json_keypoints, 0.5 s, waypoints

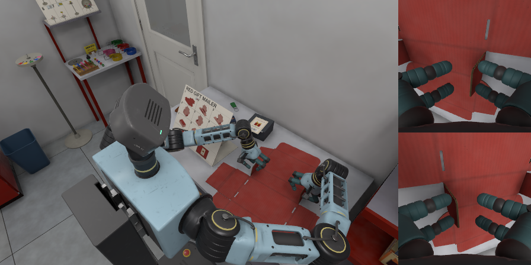R 538 -258 69, -2 36 -93, -8 93 36, 30, tips 18 -24 109, 19 23 109, -19 23 109, -19 -23 109. L 518 -57 68, 4 -36 -93, -9 93 -36, 31, tips 19 24 109, 19 -23 109, -19 -23 109, -19 23 109. Base. Camera -94 -413 991, 46 55 -70, 71 -70 -8
{"right": {"points": [540.6, -301.6, 181.3, 539.8, -281.6, 60.3, 535.8, -235.0, 78.5], "thumb": [18.3, -23.5, 109.2], "index": [18.6, 22.9, 108.9], "middle": [-18.6, 23.1, 109.0], "ring": [-18.6, -23.0, 108.9]}, "left": {"points": [512.5, -14.2, 180.2, 515.5, -34.0, 59.2, 520.1, -81.0, 77.6], "thumb": [19.2, 23.9, 109.3], "index": [18.6, -23.0, 108.8], "middle": [-18.6, -23.0, 108.7], "ring": [-18.6, 23.4, 108.7]}, "base": [0.0, 0.0, 0.000]}

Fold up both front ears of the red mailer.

{"right": {"points": [435.8, -356.7, 165.9, 435.5, -345.8, 43.7, 431.2, -297.7, 58.4], "thumb": [18.6, -23.0, 108.9], "index": [18.6, 22.7, 109.1], "middle": [-18.6, 23.3, 109.1], "ring": [-18.6, -22.8, 109.6]}, "left": {"points": [399.8, 19.6, 165.4, 401.2, 9.1, 43.3, 405.6, -38.6, 57.7], "thumb": [18.2, 22.7, 109.1], "index": [18.6, -23.2, 108.9], "middle": [-18.6, -23.2, 108.9], "ring": [-18.6, 24.0, 109.3]}, "base": [0.0, 0.1, 0.000]}
